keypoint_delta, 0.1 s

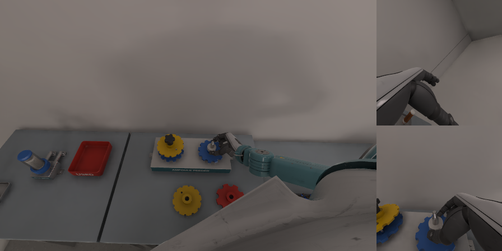R 101 609 380, -68 71 16, 23 0 97, 23, tips 16 20 124, 16 74 126, 6 44 67. L -492 406 49, -12 -13 98, 94 29 15, 96, tips 15 12 123, 21 -106 124, 4 -106 125. Base. Head -28 51. Camera 1548, 0 78 63, 100 0 0

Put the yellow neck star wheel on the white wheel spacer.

R499475500498500488503500510t499492500i499507500m500500505 L500500500 B500500500
